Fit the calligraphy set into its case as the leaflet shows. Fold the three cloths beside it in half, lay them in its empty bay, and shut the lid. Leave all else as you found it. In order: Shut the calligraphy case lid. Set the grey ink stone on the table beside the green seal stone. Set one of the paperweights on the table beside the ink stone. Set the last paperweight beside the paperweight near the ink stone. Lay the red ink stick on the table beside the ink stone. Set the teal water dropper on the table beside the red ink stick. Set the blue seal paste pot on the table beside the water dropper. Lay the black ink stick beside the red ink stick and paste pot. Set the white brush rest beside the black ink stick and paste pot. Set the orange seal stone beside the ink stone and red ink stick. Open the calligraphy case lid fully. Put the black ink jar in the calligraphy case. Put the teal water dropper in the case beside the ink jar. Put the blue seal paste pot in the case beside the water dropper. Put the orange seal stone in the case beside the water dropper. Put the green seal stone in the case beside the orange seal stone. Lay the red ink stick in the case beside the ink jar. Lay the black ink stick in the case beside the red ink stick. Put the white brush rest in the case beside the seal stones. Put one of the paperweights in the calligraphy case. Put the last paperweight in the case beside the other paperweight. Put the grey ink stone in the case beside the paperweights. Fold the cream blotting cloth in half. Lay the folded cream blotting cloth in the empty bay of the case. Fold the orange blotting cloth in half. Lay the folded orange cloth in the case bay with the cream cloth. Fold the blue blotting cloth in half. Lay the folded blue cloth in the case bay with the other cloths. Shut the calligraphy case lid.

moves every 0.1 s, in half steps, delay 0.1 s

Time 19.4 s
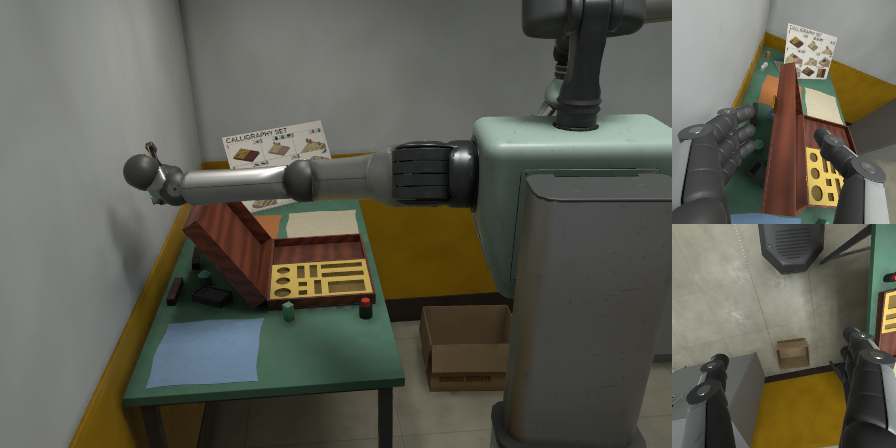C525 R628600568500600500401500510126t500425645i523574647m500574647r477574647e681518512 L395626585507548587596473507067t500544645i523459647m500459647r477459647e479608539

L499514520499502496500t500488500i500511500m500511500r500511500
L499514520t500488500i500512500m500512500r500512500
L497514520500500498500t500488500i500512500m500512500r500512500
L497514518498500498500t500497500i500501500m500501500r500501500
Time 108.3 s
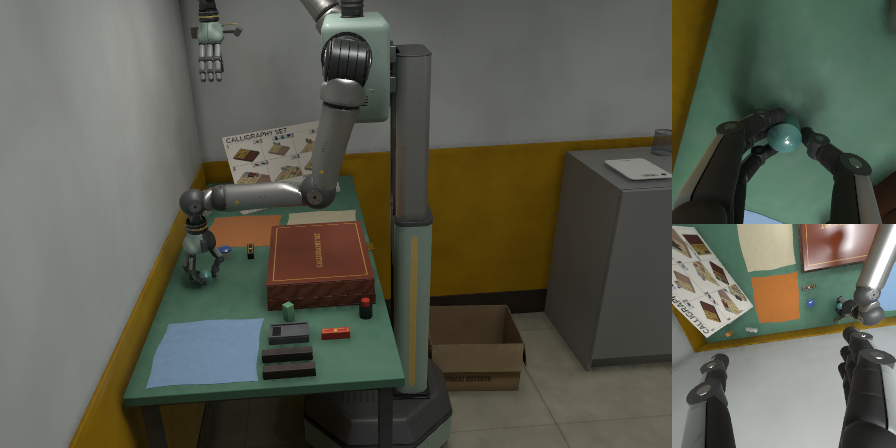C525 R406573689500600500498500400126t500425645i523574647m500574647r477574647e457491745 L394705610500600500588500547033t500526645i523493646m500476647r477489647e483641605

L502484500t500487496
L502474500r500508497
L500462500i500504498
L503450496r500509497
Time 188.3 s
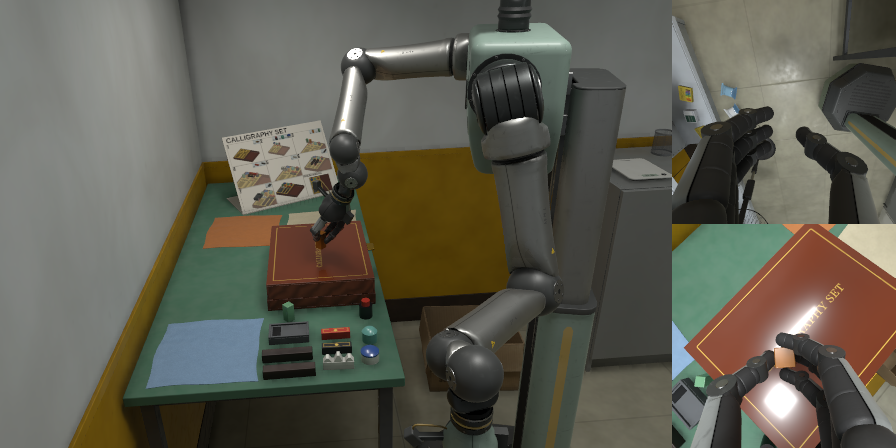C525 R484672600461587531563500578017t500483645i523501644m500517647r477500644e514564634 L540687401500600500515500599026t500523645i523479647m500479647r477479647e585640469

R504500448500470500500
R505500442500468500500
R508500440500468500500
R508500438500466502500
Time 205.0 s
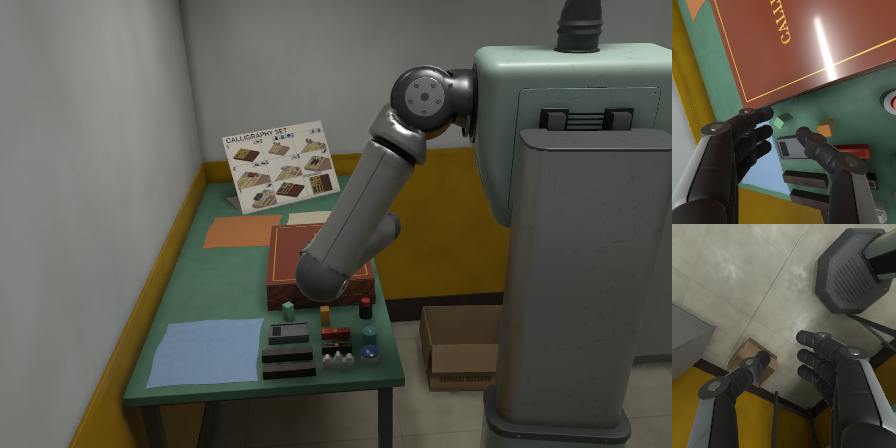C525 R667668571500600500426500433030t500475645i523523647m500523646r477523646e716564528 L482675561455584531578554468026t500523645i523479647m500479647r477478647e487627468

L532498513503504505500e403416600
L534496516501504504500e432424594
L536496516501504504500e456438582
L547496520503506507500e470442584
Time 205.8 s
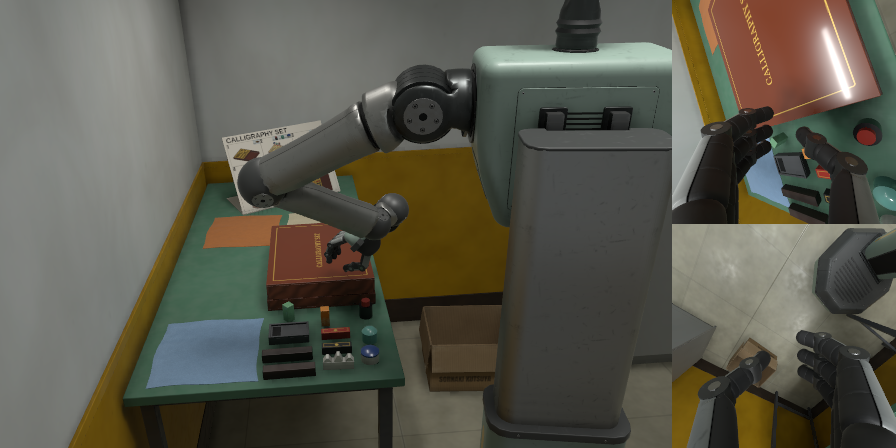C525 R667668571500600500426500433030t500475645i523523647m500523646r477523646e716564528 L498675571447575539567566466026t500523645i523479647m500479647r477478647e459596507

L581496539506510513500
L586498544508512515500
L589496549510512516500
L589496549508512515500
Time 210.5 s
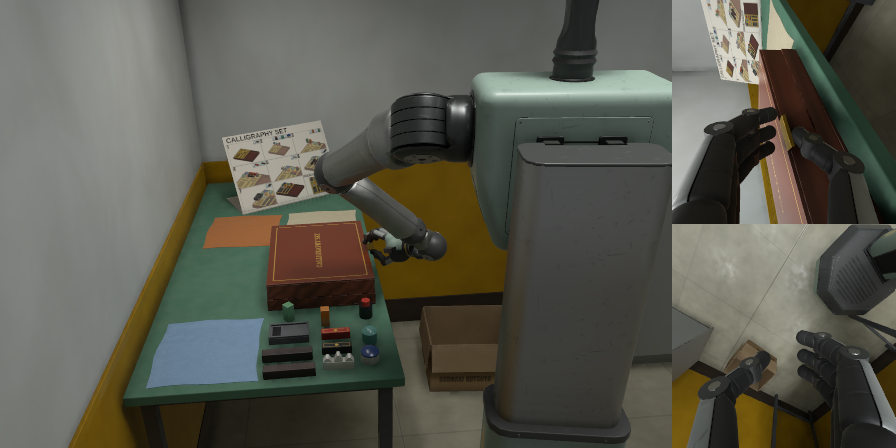C525 R667680571500600500426500433030t500475645i523523647m500523646r477523646e717575528 L520690619438533571515594470018t500518644i523483646m500483646r477482646e494609554

L493500505
L495500503
L498500500
hold
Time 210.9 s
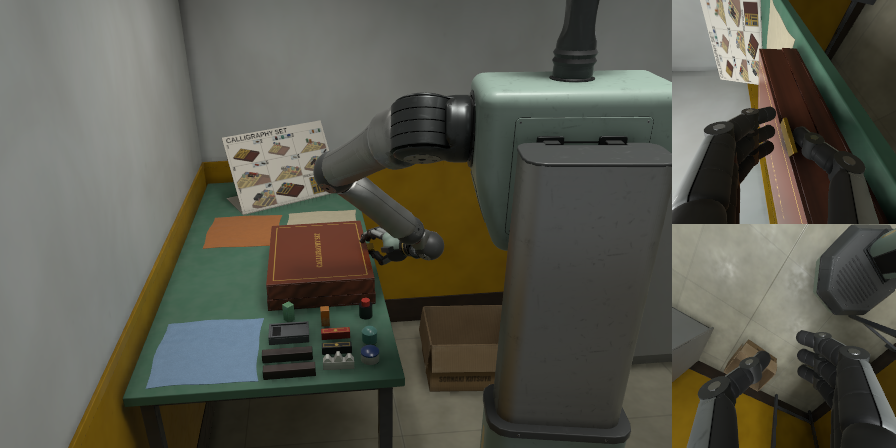C525 R667680571500600500426500433030t500475645i523523647m500523646r477523646e717575528 L519690620438533572515594470020t500520645i523482647m500482647r477481647e494609554

hold
L499490496500500498500t500498500i500503500m500503500r500503500
L499484496501498496500i500502499m500502499r500502499
L496478497503498494500t500493498i500504499m500504499r500504499
L494474497503498492500t500499500i500501500m500501500r500501500
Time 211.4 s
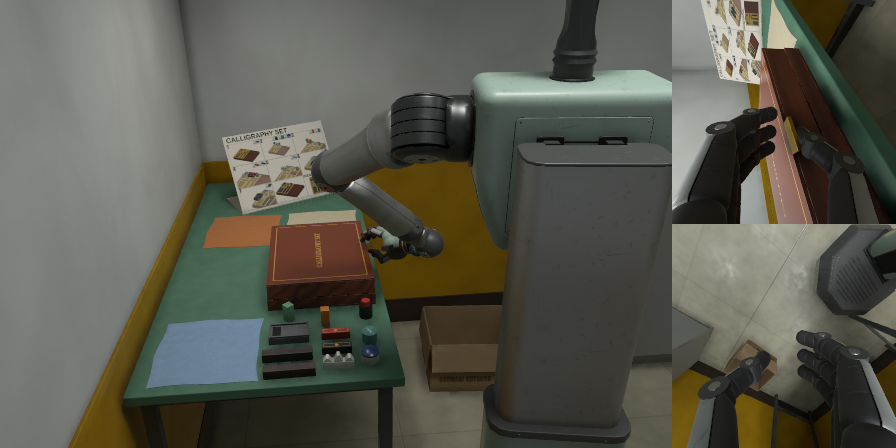C525 R667680571500600500426500433030t500475645i523523647m500523646r477523646e717575528 L519688620438534571517594470019t500520645i523484646m500484646r477484646e493608553

L494468497502498490500t500494498i500503500m500502500r500502500
L490460498502496488500t500491497i500504499m500504499r500504499
L486450498504496487500t500489496i500504498
L482442497505496483500t500491497i500503499m500504499r500504499
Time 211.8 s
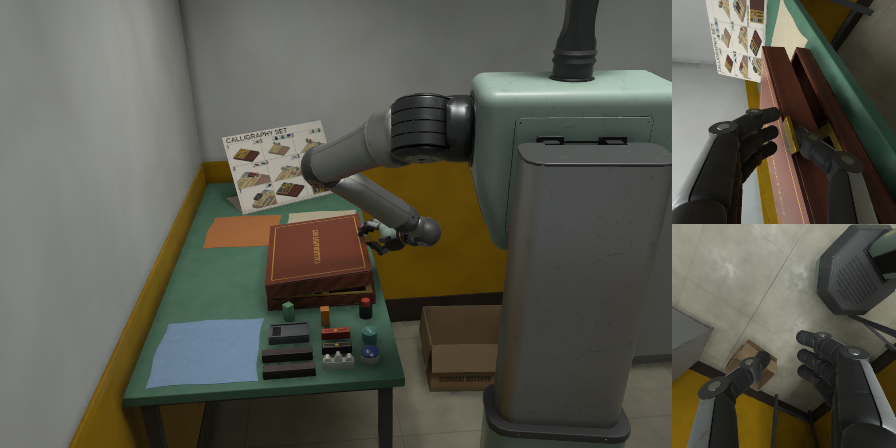C525 R667680571500600500426500433030t500475645i523523647m500523646r477523646e717575528 L517681619440537571525593473012t500517644i523487646m500487646r477487646e487605551

L480438497505494483500t500501501i500497501m500497501r500498501
L476440496505494483500t500503502
L474440496505496481500t500503502
L470442495505496481500t500501501
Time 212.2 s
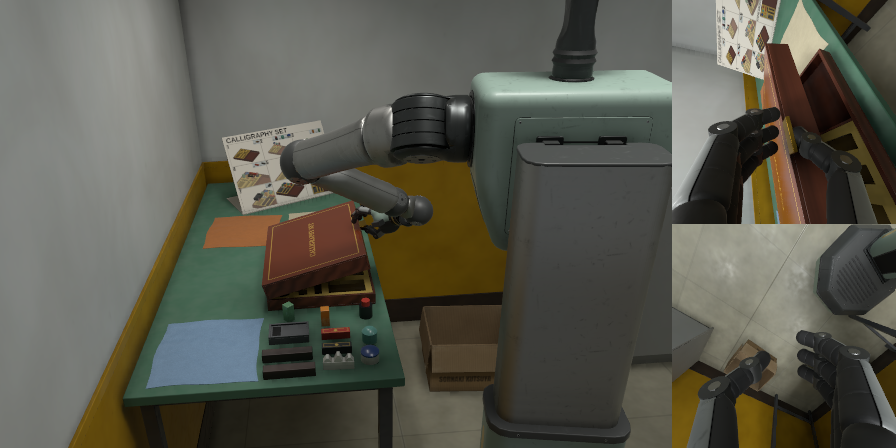C525 R667680571500600500426500433030t500475645i523523647m500523646r477523646e717575528 L512669619443543570539589477014t500518645i523486646m500486646r477486646e476599545

L468444497505496483500t500499500
L466446497505494483500t500498499
L464448496505494481500t500497498
L464450496507496481500t500496498
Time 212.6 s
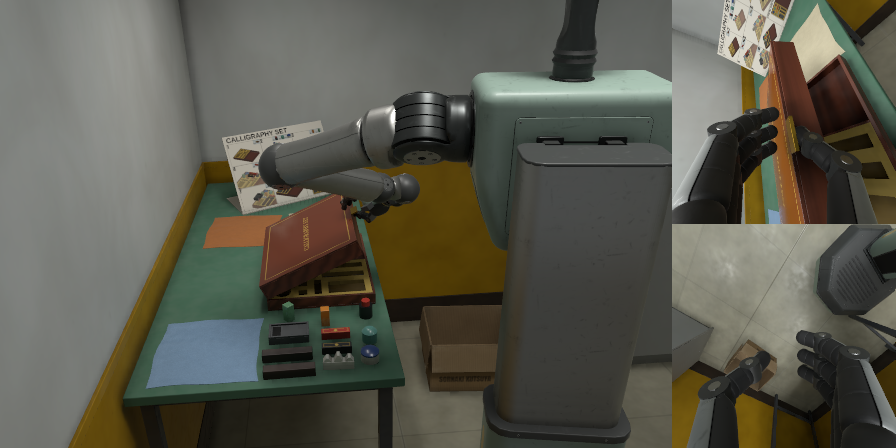C525 R667680571500600500426500433030t500475645i523523647m500523646r477523646e717575528 L505656618448550569554582482017t500520646i523485646m500485647r477486646e464599530

L464452496507498485500
L468460497504498487500t500495498
L470462499504498487500
L468462499506496487500t500495498
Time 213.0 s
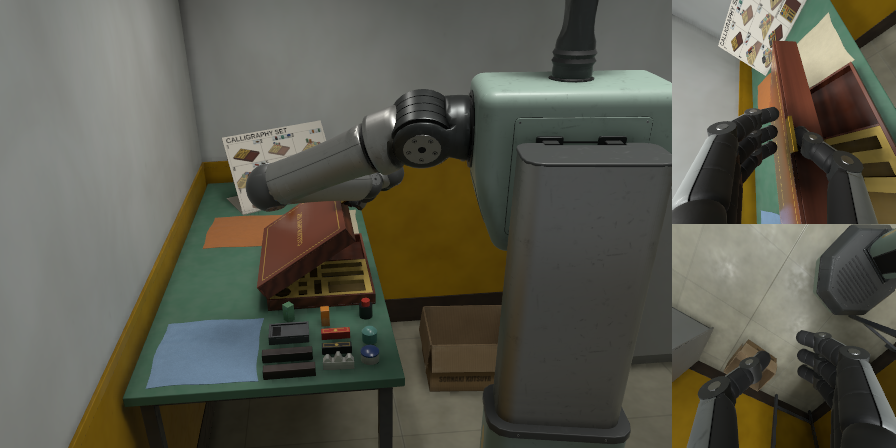C525 R667680570500600500426500433030t500475645i523523647m500523646r477523646e717575528 L498648618452553570563576485016t500519645i523485646m500485647r477486646e461604519

L464462498506496487500e530580438
L462460498507496485500t500495499e555604434
L456460497507496485500t500495499
L456464497506496489500
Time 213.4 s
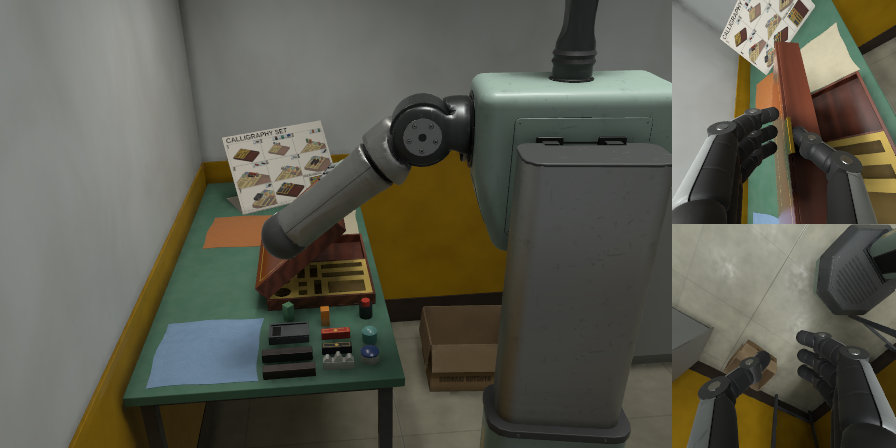C525 R667680570500600500426500433030t500475645i523523647m500523646r477523646e717575528 L491641618457556571572569489014t500517645i523485646m500485647r477486646e468623503

L464474496506496491500
L474482498503498494500
L480486497503498496500
L486490498503498496500t500499500
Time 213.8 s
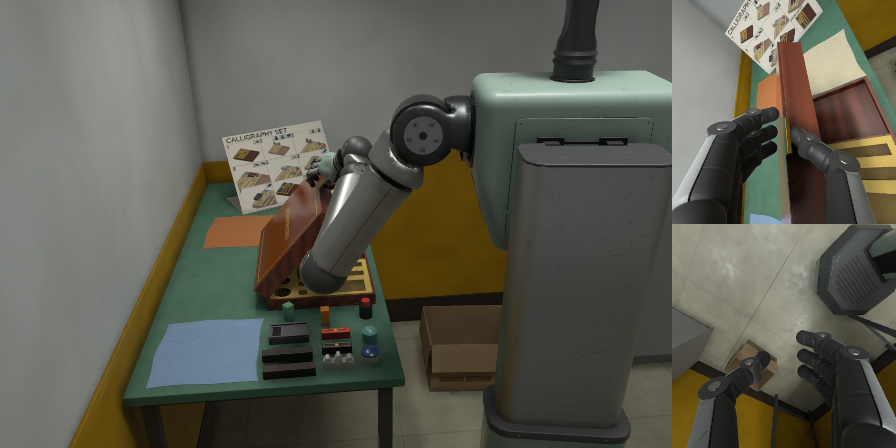C525 R667680571500600500426500433030t500475645i523523647m500523646r477523646e717575528 L484637617460557571576564491012t500515644i523485646m500485647r477486646e487641496

hold
L498498498500500500500
Lt500499500
hold
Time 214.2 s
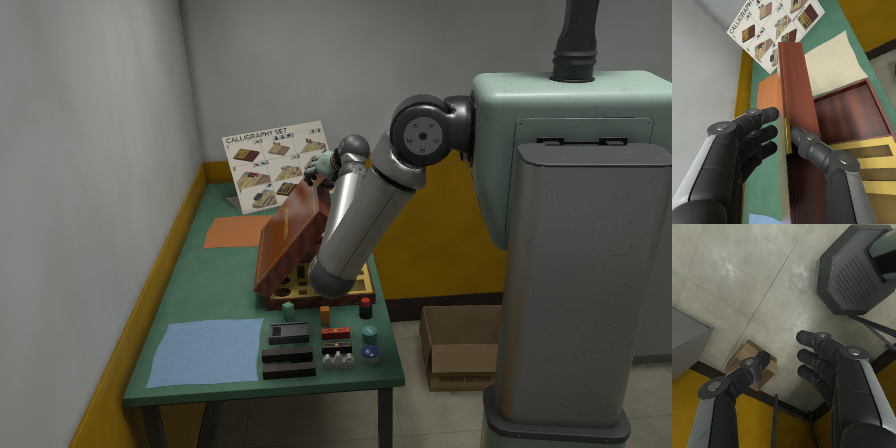C525 R667680570500600500426500433030t500475645i523523647m500523646r477523646e716575528 L483636617460557571577564492013t500515645i523485646m500485647r477486646e491643496

L492492499500500498500t500500499
L484486497503500494500t500500499
L474480498504498490500
L464476496504498488500t500499500
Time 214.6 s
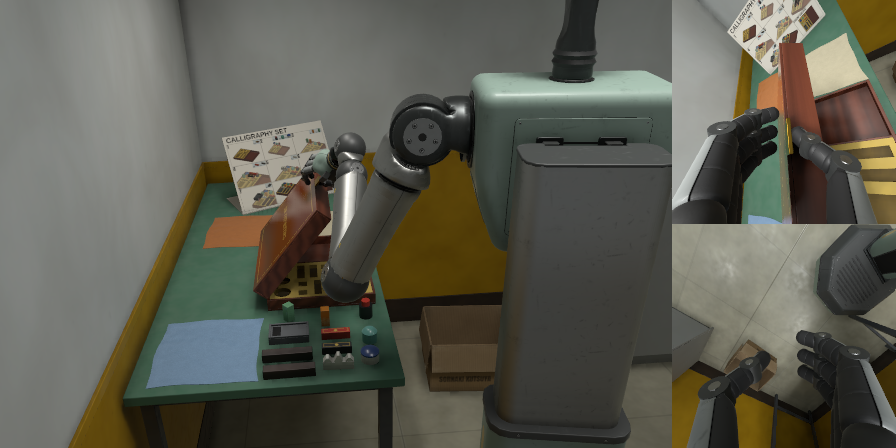C525 R667680570500600500426500433030t500475645i523523647m500523646r477523646e716575528 L480634617462558572579560493014t500517645i523485646m500485647r477486646e503648498

L454474495504498487500
L448476496505496485500
L442476495505496483500
L440478494505496483500
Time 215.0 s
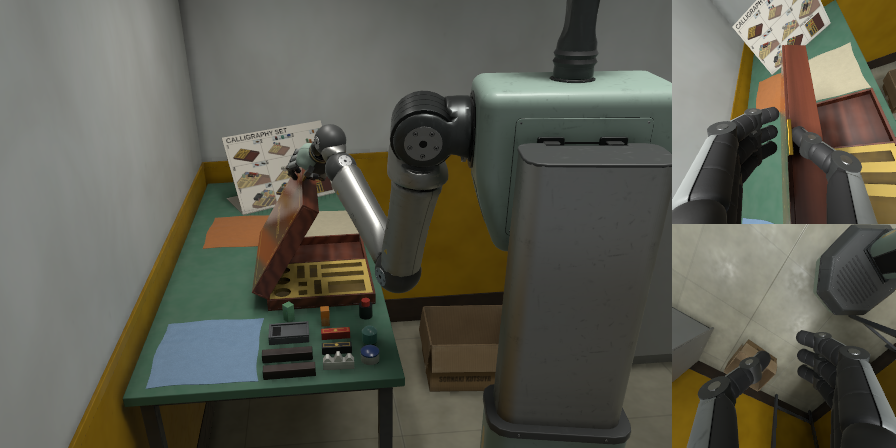C525 R667680571500600500426500433030t500475645i523523647m500523646r477523646e716575528 L471630617467560573585552496015t500517645i523485646m500485647r477486646e526651511

L440480494505496483500
L437482492505496483500
L437484492505498483500
L438488494503498482500
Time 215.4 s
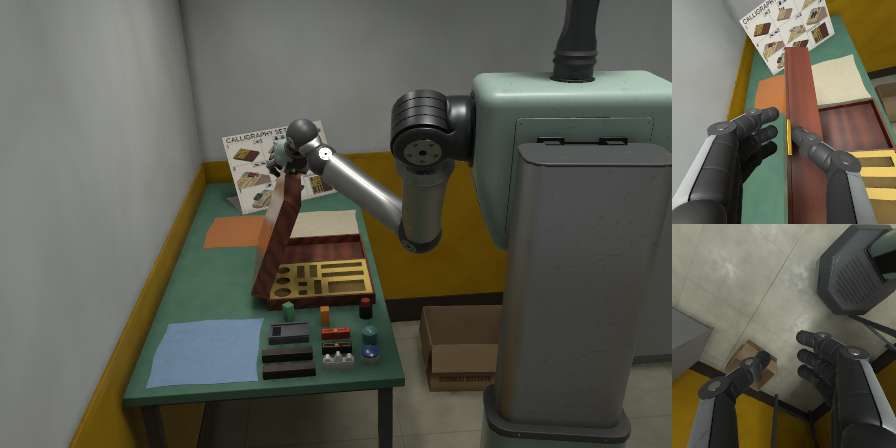C525 R667680571500600500426500433030t500475645i523523647m500523646r477523646e717575528 L459626616474561575592540499014t500517645i523485646m500485647r477486646e541640535

L438490494503496480500
L438492492505496483500
L437494492505496483500
L438498494505498483500
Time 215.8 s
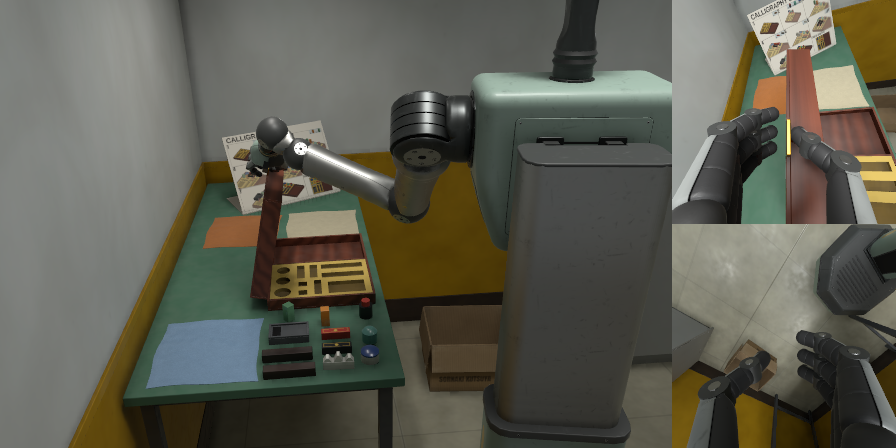C525 R667680571500600500426500433030t500475645i523523647m500523646r477523646e717575528 L444625615483561577597525502014t500517645i523485646m500485647r477486646e534626553

L440500494505498483500
L440502494505498483500
L440506492503498482500
L440508492503498482500
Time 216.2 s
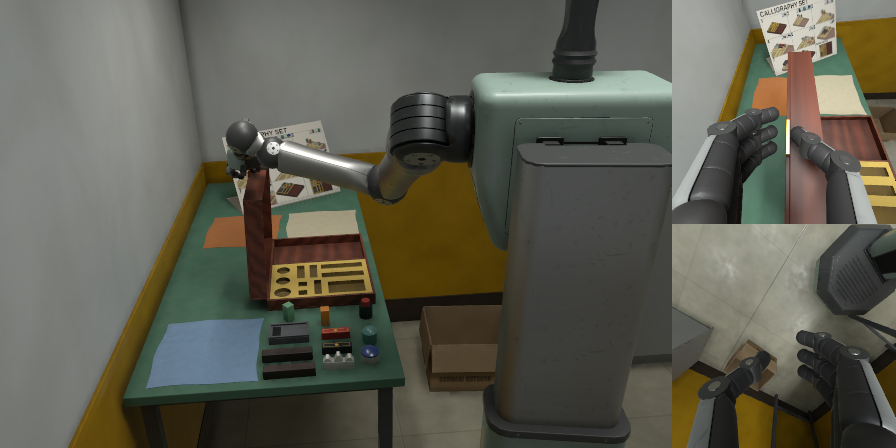C525 R667680571500600500426500433030t500475645i523523647m500523646r477523646e717575528 L431626614491560579599511503014t500516645i523485646m500485647r477486646e521617558

L446508493505498485500
L456508495504498487500t500501500
L468508495502498488500
L476504496501498492500
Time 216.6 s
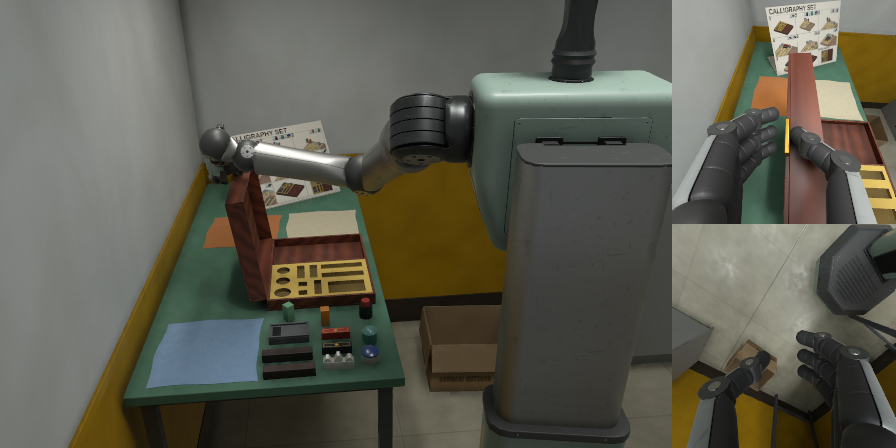C525 R667680571500600500426500433030t500475645i523523647m500523646r477523646e717575528 L421628613496559581600501505014t500516645i523485646m500485647r477486646e513613559

L486502498503500496500
hold
L503498496500500500500
L503496496
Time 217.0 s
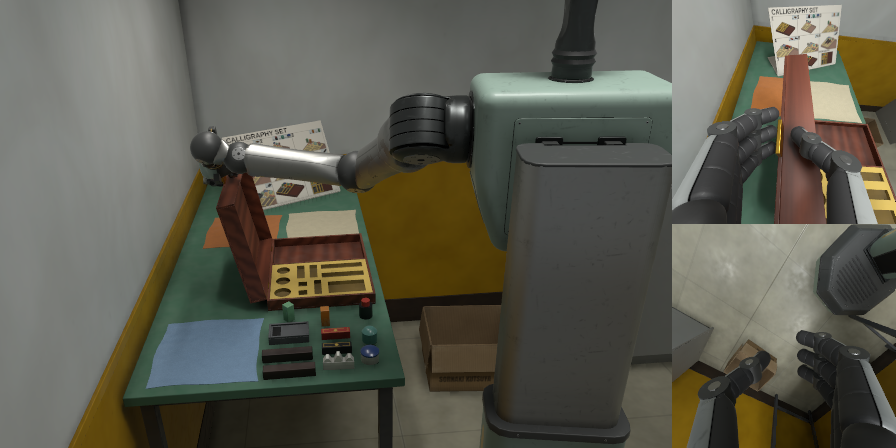C525 R667680571500600500426500433030t500475645i523523647m500523646r477523646e717575528 L419629613498558581600498505015t500517645i523485646m500484647r477486646e508612559

hold
L498498498500500498500m500501500
L490502496501500496500
L482504497501498494500
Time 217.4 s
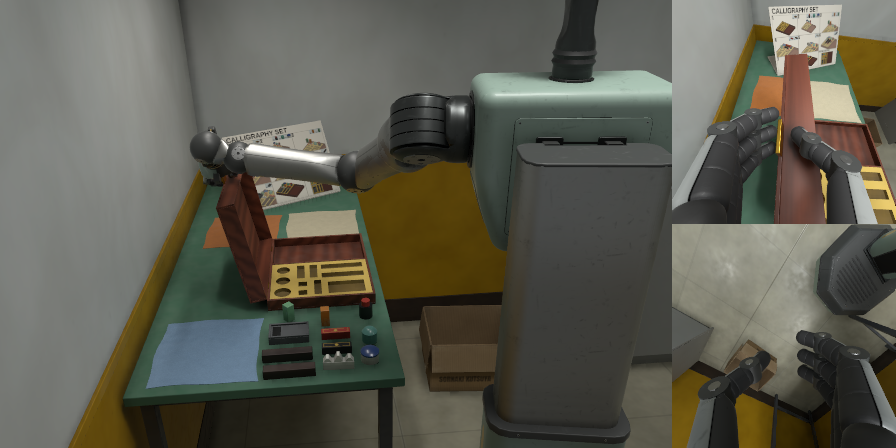C525 R667680571500600500426500433030t500475645i523523647m500523646r477523646e717575528 L418629613498558581600496505015t500517645i523485646m500485647r477486646e508611559

L474506496501498492500
L468510495504500490500
L462514494504500488500
L460516496504498487500
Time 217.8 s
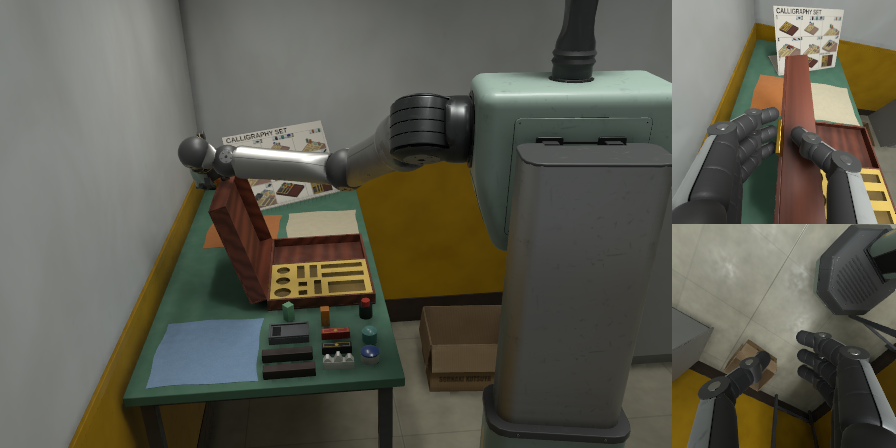C525 R667680571500600500426500433030t500475645i523523647m500523646r477523646e717575528 L412631613502557582599490505015t500517645i523485646m500485647r477486646e501609557

L460518496504498487500
L462518494504500487500
L464520494502500486500
L464520494502498486500
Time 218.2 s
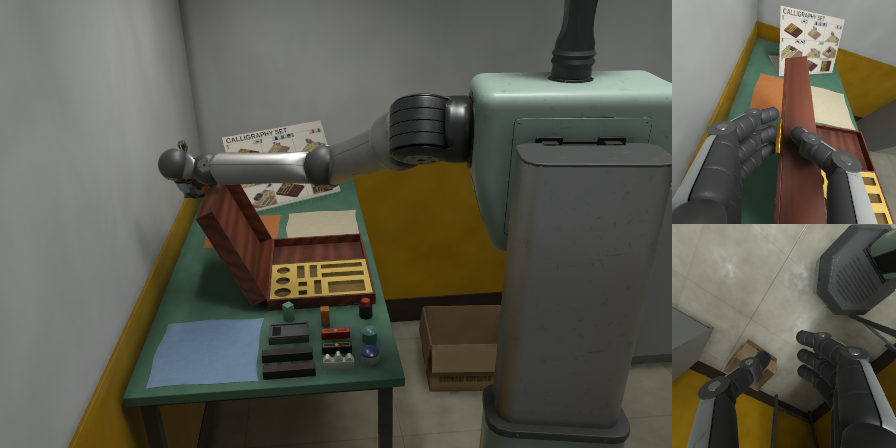C525 R667680571500600500426500433030t500475645i523523647m500523646r477523646e717575528 L403636613508554584598479505015t500517645i523485646m500485647r477486646e490606553

L466520495504498488500
L473518494504500490500
L481512495501500492500m500501499
L488508496501498494500
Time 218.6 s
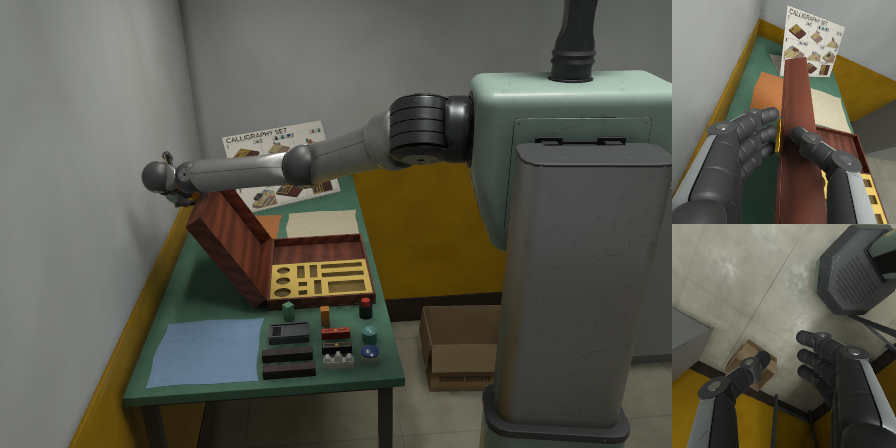C525 R667679571500600500426500433030t500475645i523523647m500523646r477523646e717575528 L395641612512551585595469504015t500517645i523485646m500484647r477486646e476602544

L492504497
L494502497500500498500
L496502497500500498500
L499500496500500498500m500502500
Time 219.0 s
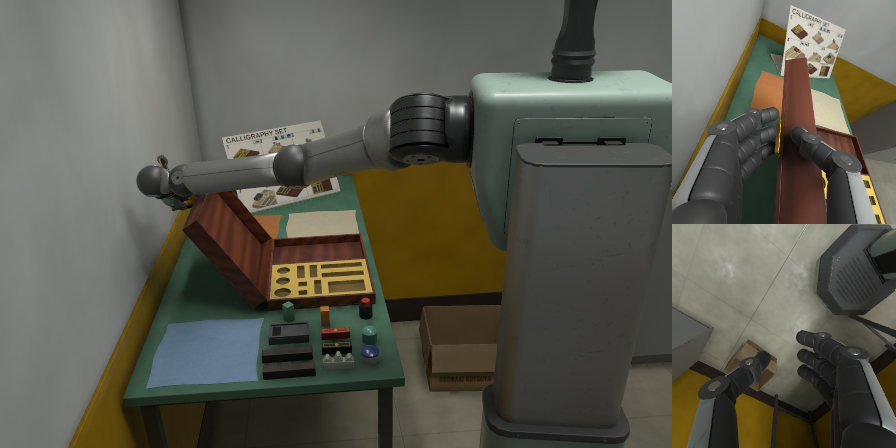C525 R667680571500600500426500433030t500475645i523523647m500523646r477523646e717575528 L393642612513550586594467505015t500517645i523485646m500485646r477486646e473600541

Lm500501500
hold
Lm500499500
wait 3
L503496496
hold
hold
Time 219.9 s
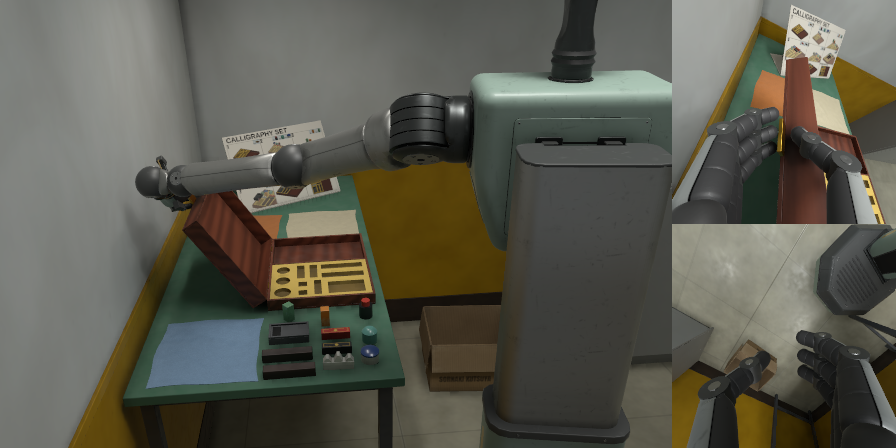C525 R667680571500600500426500433030t500475645i523523647m500523646r477523646e717575528 L393643612514550586594467505015t500517645i523485646m500485646r477486646e473600541

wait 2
Le499490504
hold
Le495484503
hold
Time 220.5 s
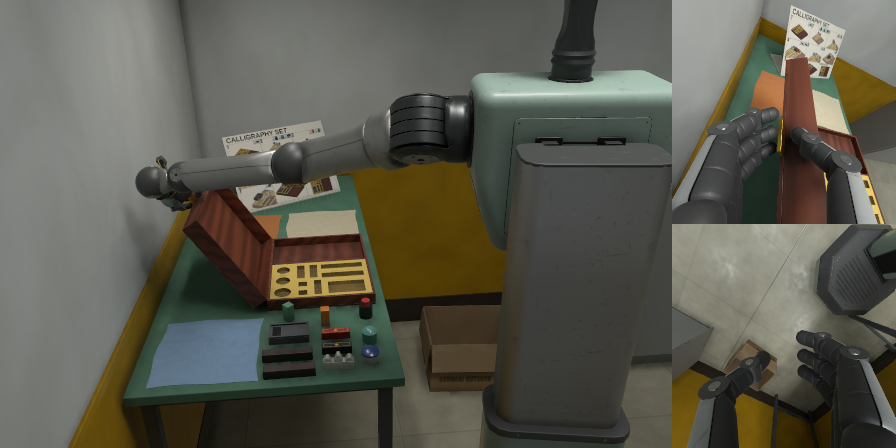C525 R667680571500600500426500433030t500475645i523523647m500523646r477523646e717575528 L394643612514550586594466505015t500517645i523485646m500485646r477486646e473599541

L501492492t500503500i500496500m500497500r500496500e494486501
L500488486t500507500i500493500m500493500r500492500e496490501
L499478480t500510500i500490500m500490500r500490500
L500472474t500511500i500489500m500489500r500489500
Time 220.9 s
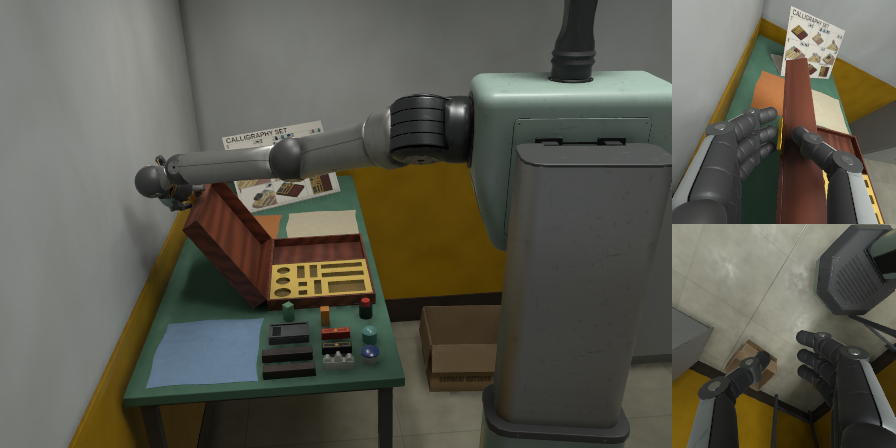C525 R667680571500600500426500433030t500475645i523523647m500523646r477523646e717575528 L393642611513550586594467505019t500519645i523482646m500482646r477482646e472597542

L503466466t500511500i500489500m500489500r500489500
L513458456t500508500i500492500
L532454453
L559454451
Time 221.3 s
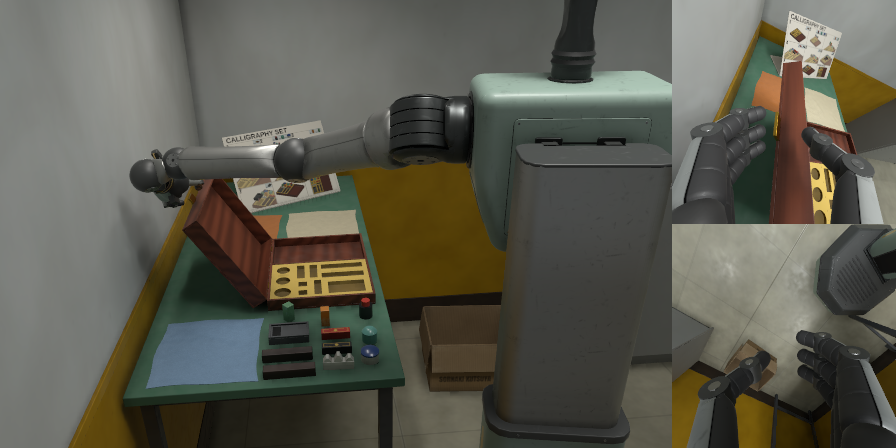C525 R667680571500600500426500433030t500475645i523523647m500523646r477523646e717575528 L394635604513550586594467505043t500531645i523470647m500470646r477470647e475598544

L576460456500500502500
L584472459497498506500
L581488463494496511500e586558518
L574508467489492518500
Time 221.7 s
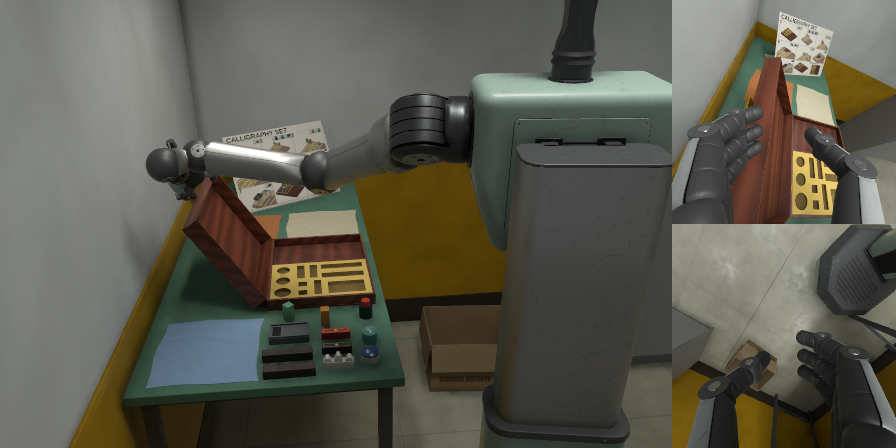C525 R667680571500600500426500433030t500475645i523523647m500523646r477523646e717575528 L410627593509552585595470508047t500533645i523468646m500468646r477468647e494613551

L572522471486488524500
L571528475483488528500
L569530475483488528500
L567530474483488528500
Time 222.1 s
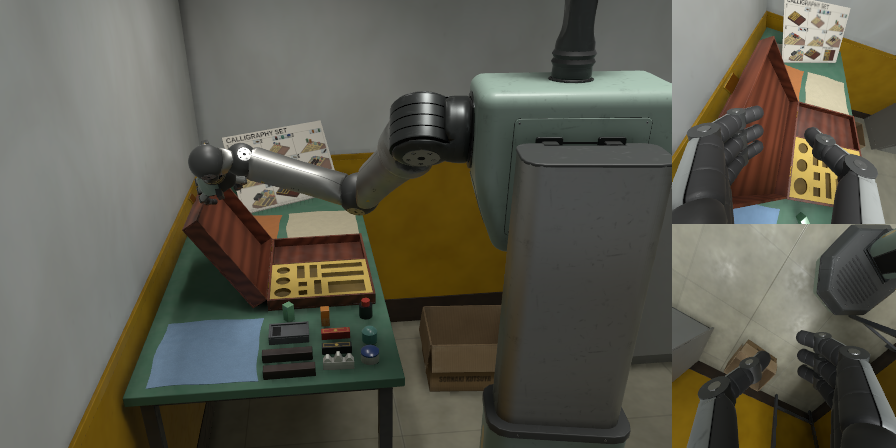C525 R667680571500600500426500433030t500475645i523523647m500523646r477523646e717575528 L425632588491562578598490519047t500533645i523468646m500468646r477468647e517628549

L569530473483488528500
L567530474484488526500
L569536475484490522500
L571542475482496513500
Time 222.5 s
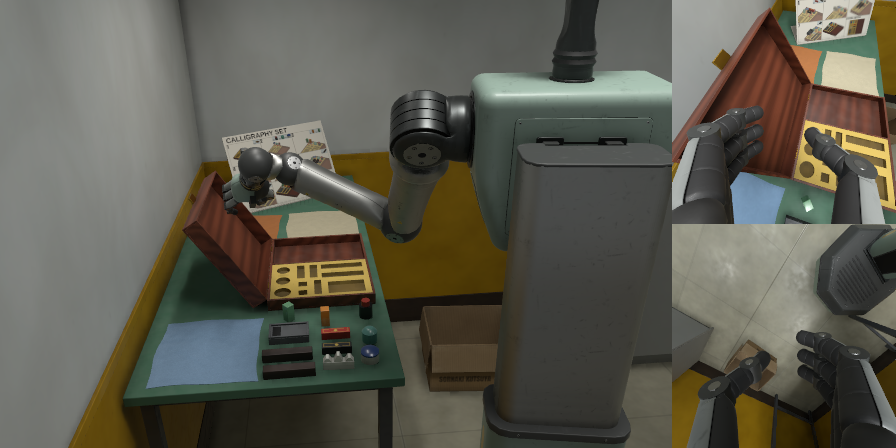C525 R667680571500600500426500433030t500475645i523523647m500523646r477523646e717575528 L440639582471567568595513528047t500533645i523468646m500468646r477468647e539641534

L575550474479500503500
L575556474479504494500
L577560474479508491500
L579560476479508491500
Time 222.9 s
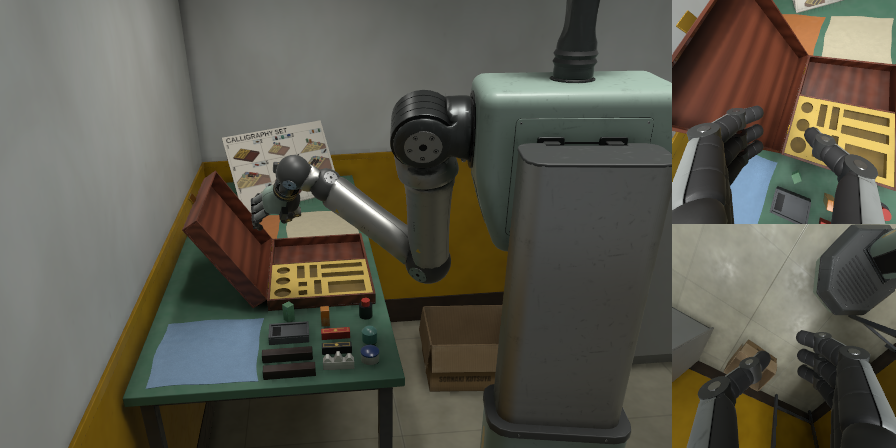C525 R667680570500600500426500433030t500475645i523523647m500523646r477523646e717575528 L455649578469575558595519526047t500533645i523468646m500468646r477468647e543650513

L581560477477508490500
L579560474477508490500
L577558476478506488500
L579560476478506488500
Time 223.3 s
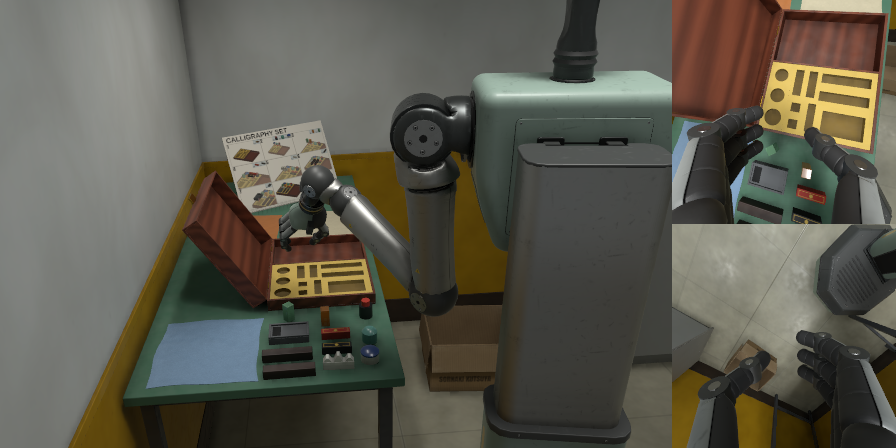C525 R667680570500600500426500433030t500475645i523523647m500523646r477523646e716575528 L475664572478587544597516516047t500533645i523468646m500468646r477468647e540654485

L577558476478508488500
L577558474474506488500
L576558472470506487500
L574558471470506485500
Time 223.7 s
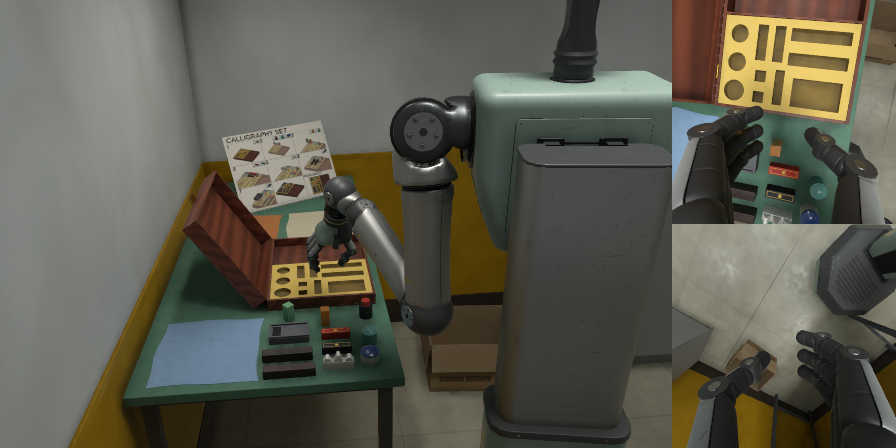C525 R667680570500600500426500433030t500475645i523523647m500523646r477523646e716575528 L492677566487595527599511510047t500533645i523468646m500468646r477468647e532653473

L569554473470504485500
L558544477474502488500
L544534481479502491500
L529522486487502494500
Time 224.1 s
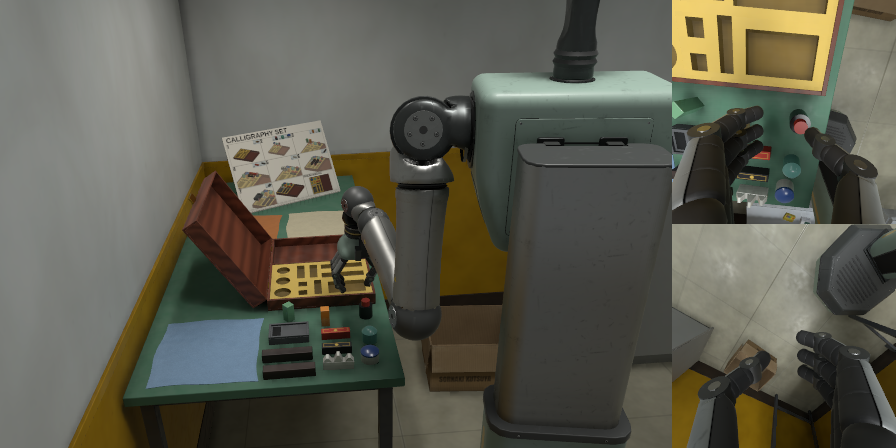C525 R667680570500600500426500433030t500475645i523523647m500523646r477523646e716575528 L505688561496600508600503506047t500533645i523468646m500468646r477468647e530653472

L517514493493502495500
L511508496494500497500
L507504495496500497500
hold
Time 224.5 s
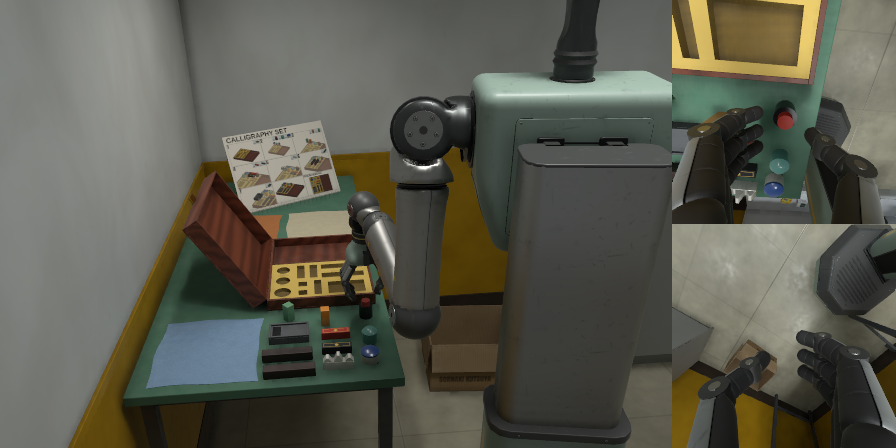C525 R667680570500600500426500433030t500475645i523523647m500523646r477523646e716575528 L510692559500600500600500505047t500533645i523468646m500468646r477468647e529653473

hold
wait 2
L498500500
L496502501
hold
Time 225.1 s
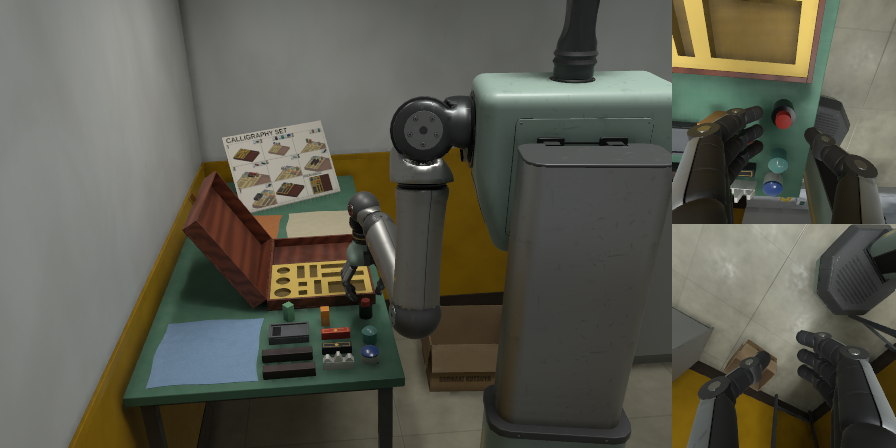C525 R667680570500600500426500433030t500475645i523523647m500523646r477523646e716575528 L511692559500600500600500505047t500533645i523468646m500468646r477468647e530653473

hold
hold
L498508498
L498520498
